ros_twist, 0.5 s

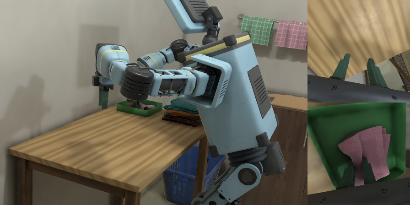R 559 -267 833, 0 -46 -89, -3 -89 46, 16. L 417 367 1012, 0 0 -100, -71 71 0, 39. Base. Camera -375 1755 1461, 37 -89 -26, -91 -40 8

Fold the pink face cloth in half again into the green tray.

right_twist: {linear: {x: 0.001, y: 0.004, z: 0.005}, angular: {x: 0.25, y: -0.01, z: 0.00}}
right_gripper: {position: 0.027}
left_twist: {linear: {x: 0.000, y: 0.000, z: 0.000}, angular: {x: 0.00, y: 0.00, z: 0.00}}
left_gripper: {position: 0.039}
cmd_vel: {linear: {x: 0.000, y: 0.000}, angular: {z: 0.000}}
